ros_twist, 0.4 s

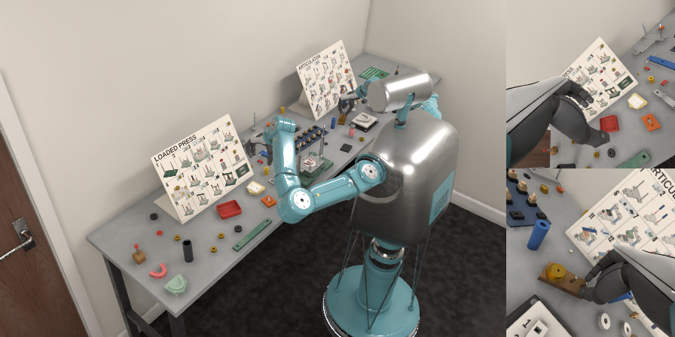R 566 -479 34, 6 1 -100, 98 20 6, 7, tips 15 31 124, 16 62 125, 7 44 75. L 430 351 297, 0 0 -100, -100 -1 0, 63, tips 15 -7 125, 21 -85 125, 4 -86 125. Base. Camera -450 1385 1388, 51 -57 -64, -75 -66 0

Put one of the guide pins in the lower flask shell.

right_twist: {linear: {x: 0.000, y: 0.000, z: 0.000}, angular: {x: 0.00, y: 0.00, z: 0.00}}
right_gripper: {position: 0.001}
right_thumb: {thumb_x: 0.000, thumb_y: 0.016, thumb_z: 0.000}
right_index: {index_x: 0.003, index_y: -0.014, index_z: 0.000}
right_middle: {middle_x: 0.000, middle_y: 0.000, middle_z: 0.000}
left_twist: {linear: {x: 0.000, y: 0.000, z: 0.000}, angular: {x: 0.00, y: 0.00, z: 0.00}}
left_gripper: {position: 0.064}
left_thumb: {thumb_x: 0.000, thumb_y: 0.000, thumb_z: 0.000}
left_index: {index_x: 0.000, index_y: 0.000, index_z: 0.000}
left_middle: {middle_x: 0.000, middle_y: 0.000, middle_z: 0.000}
cmd_vel: {linear: {x: 0.000, y: 0.000}, angular: {z: 0.000}}
